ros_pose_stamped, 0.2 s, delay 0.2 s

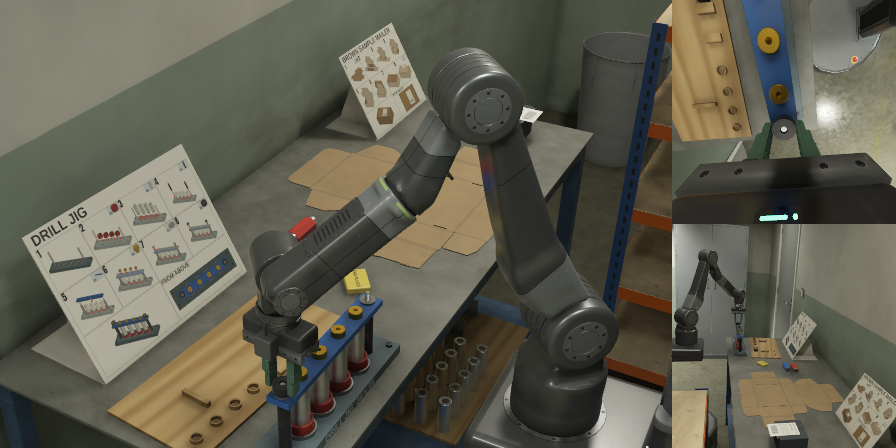R 429 246 159, 0 0 -100, -99 11 0, 33. Base. Camera -183 1198 1147, 41 -75 -53, -88 -48 0
pose: {position: {x: 0.4291, y: 0.2464, z: 0.1588}, orientation: {x: -0.668, y: 0.744, z: 0.002, w: 0.001}}
gripper: {position: 0.0326}
base: {forward: 0.0000, left: 0.0000, turn_left: 0.000}

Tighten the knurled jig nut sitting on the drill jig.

pose: {position: {x: 0.4282, y: 0.2463, z: 0.1590}, orientation: {x: -0.247, y: 0.969, z: 0.001, w: 0.001}}
gripper: {position: 0.0265}
base: {forward: 0.0001, left: -0.0002, turn_left: 0.000}
